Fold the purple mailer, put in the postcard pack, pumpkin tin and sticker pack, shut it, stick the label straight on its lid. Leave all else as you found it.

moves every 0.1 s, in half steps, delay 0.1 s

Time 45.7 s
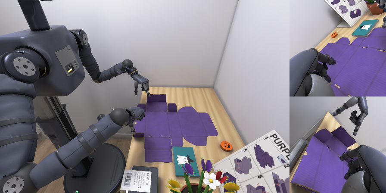C535 R484631376521596517518479596071t515488623i516605624m506543574r490540566l479539560e413598292 L491629437511596474421524557071t515512623i516396624m506456575r490460566l479461560e403622494

Rt500512502i500488502 L500500500500502500500t499490501i499506501
R500502500t500518502i500482502 L498502501502508499500t499484501i499512501
Rt500516501 L496504502503514497500t500485501i500511500
R500504500t500512500i500489500 L496504502504516494500t500488500i500507499
R500504500t499513500i499489500 L496504502504514494500t500487500i500508499
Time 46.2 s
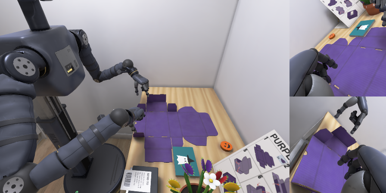C535 R484632376521596517518479596048t515504625i516589626m506543574r490540566l479539560e413598292 L491629437510596475425524561051t515498624i515408626m506456575r490460566l479461560e404621496

R500504500t499515500i499489500 L496504500504514494500t500486500i500512500
Rt500512500i500489500 L496504500504516494500t500488500i500512500
R500502500t500509500 L498504501503516497500t500490500i500512500
R500504500t500502500i500494500 L498506501503514497500t500502500i500502500
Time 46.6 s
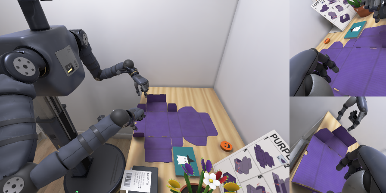C535 R484632376521596517518479596025t515520625i515576626m506543574r490540566l479539560e413598293 L490630437512596477433525570029t515483624i515421625m506456575r490460566l479461560e404620499

R500504500t500502500i500495500 L496506502504514494500t501493499i501510499m500500498r500500499l500500498
Rt500503499i500494499 L494504501504516494500t500498500i500505500m500500499r499500500l500500499
R500502500t501500500i500498500 L496504502504516494500t500496500m500500501r500500501e505494506
R500504500t500501500 L498504501505514496500t500496499i500504499m500500501r500500501
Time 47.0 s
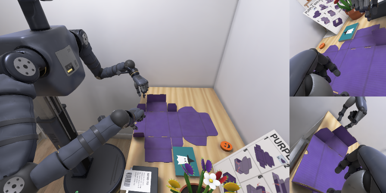C535 R484633376521596517518479596018t515524624i515569626m506543574r490540566l479539560e413599293 L489631437513597478442526577019t515477624i516430625m506456573r490460565l478461559e406618502

R500504500 L496504502503514497500t501485496i502515496m500500498r500500498l501500498
R500504500 L496504502502516495500t499500500i500501500m500499500r499500500l500500501
L496504502504516494500t500496500i500504500m500500499r500500499l501500500
R498502501 L496504502504514494500t499507502i498492502m500500502r500500501l500500501
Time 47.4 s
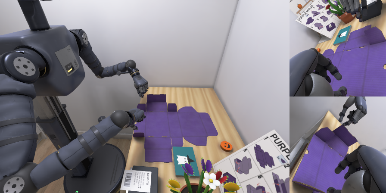C535 R484634376521596517518479596017t515524624i515569626m506543574r490540566l479539560e412599293 L489632438514597479452526584006t516468622i516439623m506456573r490460565l479461558e407617504

R498502501 L496504502505514496500i499495501l500500501
R500504500 L496504500503516497500m500500501
L497504499502516495500
R500504500 L496504502504516494500
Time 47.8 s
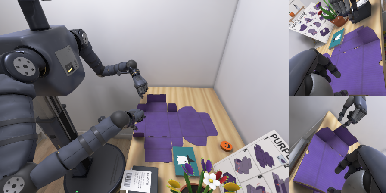C535 R484635376521596517518479596017t515524624i515569626m506543574r490540566l479539560e412599293 L488633438515597480463525589016t515474624i515432625m506456575r490460566l478461560e408615506

L496504502504514494500
R500502500 L496504502505514496500
R500502500 L496504500503516497500
R500504500 L496504502504516494500
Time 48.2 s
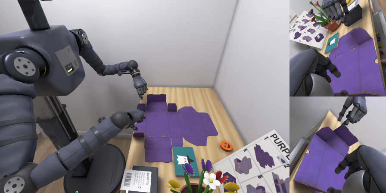C535 R484635376521596517518479596017t515524624i515569626m506543574r490540566l479539560e412599293 L487634438517597481474523594016t514475624i515431625m506456574r490460566l478461560e410614508

L496506502504514494500
R500502500 L498504501504514494500
R500502500 L498504501503516497500
R500510500 L496510502503514497500
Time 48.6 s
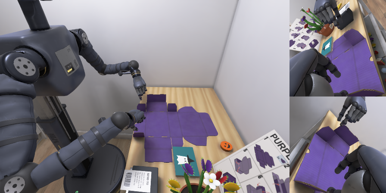C535 R484636376521596517518479596017t515524624i515569626m506543574r490540566l479539560e412599293 L487635438519596482485521597016t514475624i515431625m506456574r490460566l478461560e412613510

R500526500 L496526502
R500540500t500501500i500499500 L497542499i500501500
R500548500 L499548498
R499550498i500498500 L500548500t501499500
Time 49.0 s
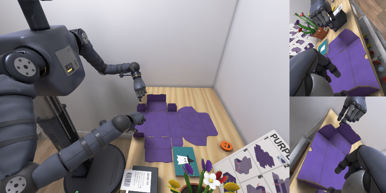C535 R484641376521596517518479596017t515525624i515569626m506543574r490540566l479539560e411601294 L486640439519596482492520598016t514475624i515431625m506456574r490460566l478461560e411613510

R500548500 L500548500
R500542500 L500542500e489512485
R498524501 L500524500
hold
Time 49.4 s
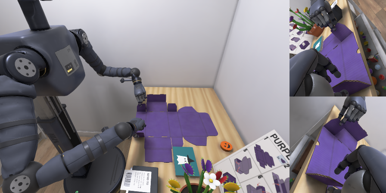C535 R484651376521596517518479596015t515525624i515568626m506543574r490540566l479539560e410603296 L486650439519596482492520598015t515474624i515432625m506456574r490460566l478461560e409615507

L500500500
R500500500t500501500i500497499 Li500501500
Rt500505499i500493498m500500499r500500499l500500499 Lt500494499i501507499m500500499r500500499l501500499
Rt500501500i500498500m500500501r500501500l500499500 Lt500499500i500501500m499500500r500500501l501500500
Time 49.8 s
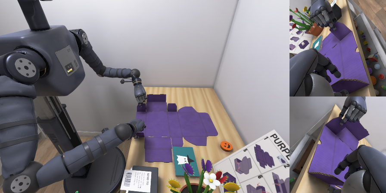C535 R484652376521596517518479596014t515526624i516566625m506543574r490540566l479539559e409604297 L486651438519596482491520598015t515474624i515433625m506456574r490460566l478461560e409615507

Rt500505499i500495499m500500499r500500499l500500499 Lt500492498i500507498m500500499r500500499l500500499
Rt500503501i500499501m500500501r500500501l500500501 Lt500498500i500502500m500500501r500500501l500500501
Rt500506499i500494499m500500499r500500499l500501500 Lt500495499i500505499m500500499r500500499l500500499
Rt500499500i500501500m500500501r500500501l500500501 Lt499504501i499497501m500500501r500500501l501500500
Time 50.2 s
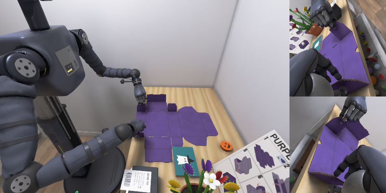C535 R484652376521596517518479596007t515530624i516562625m506543574r490540566l479539559e409604297 L486651438519596482491520598006t515468623i516438625m506457574r490460566l479461560e409615507

Rt499500500i500501500 Lt500499500i500502500r500499500
Rt500499501 Lt501489497i502511497m500500498r500499498l500499498
Lt500500501i500499500m499500500r500499500l500500501
Rt500501500i499499500 Lt500495499i500504499m500500499r500500499l500500499
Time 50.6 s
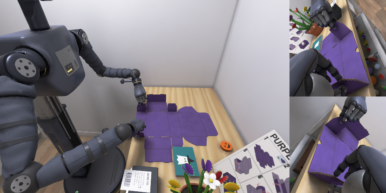C535 R484652376521596517518479596007t515531624i516562625m506543574r490540566l479539560e409604297 L486651438519596482491520598000t516463622i517445623m506456573r490459565l479460558e409615507

Rt501507498i501494498m500500499r500500499l500500499 Lt499503502i499496502m500500501r500501501l500500501
Rt500502500i500499500m500501500 Lt500496499i500504499m500500499r500501500
Rt501507498i501495499m500500499 Lt500503501i500496501m500500501
Rt501512496i502490497m500500497r500500497l501500497 Lt500502501i500498501r500500501
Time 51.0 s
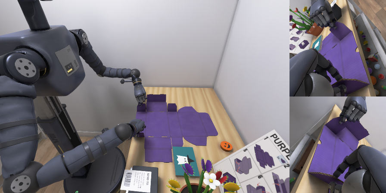C535 R484652376521596517518479596002t515535624i516559625m506544574r490540566l478539559e409604297 L487651439519596482491520598000t515463623i516444624m506456573r490460565l478461559e409615507

Rt499498501i499502501m500499500r500500499l501500500
Rt499499501i499501501m500500501r500500501 Lt500498501i500502501
Rt501509496i501491496m500500499r500501500l500501500 Lt500495499i500504499m500500499r500500499
Rt503524490i505477490m500500497r500500497l500500497 Lt500498500i500501500m500500501r500499500
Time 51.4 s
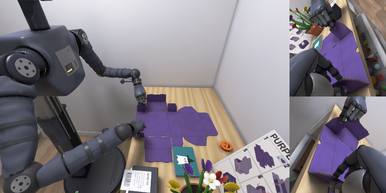C535 R484652376521596517518479596000t515537624i516557625m506543574r490540565l479539559e409604297 L486651439519596482491520598001t515465625i516442626m506456574r490460566l478461559e409615507

Rt502520492i503481492m500500497 Li500501500m500500501r500499500
Rt502522490i504479490m500500497r500500497l501500498 Lt500496500i500503500m500500501r500500501
Rt503523489i504478488m500500497r500500497l501501498 Li500505500
Rt502524489i502476487m500500497l501501498 Lt500495500i501505500m500500499
